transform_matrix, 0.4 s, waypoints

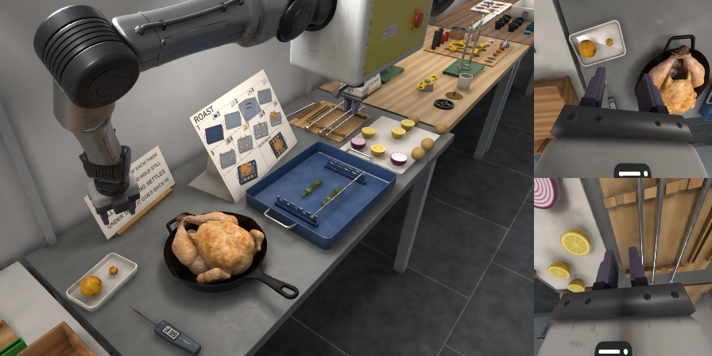R 268 -463 101, 0 0 -100, 100 6 0, 20. L 266 533 230, 30 -6 -95, -22 -98 0, 50. Base. Camera -490 858 875, 54 -60 -60, -74 -67 0
right matrix: -0.059 0.998 0.004 0.268 0.998 0.059 0.003 -0.463 0.003 0.004 -1.000 0.101; gripper: 0.020
left matrix: 0.927 -0.219 0.304 0.266 -0.210 -0.976 -0.064 0.533 0.311 -0.005 -0.951 0.230; gripper: 0.050
base: 0.000 0.000 0.000

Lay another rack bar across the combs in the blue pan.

right matrix: -0.059 0.998 0.004 0.285 0.998 0.059 0.001 -0.494 0.001 0.004 -1.000 0.102
left matrix: 0.927 -0.219 0.304 0.266 -0.210 -0.976 -0.062 0.533 0.310 -0.006 -0.951 0.230
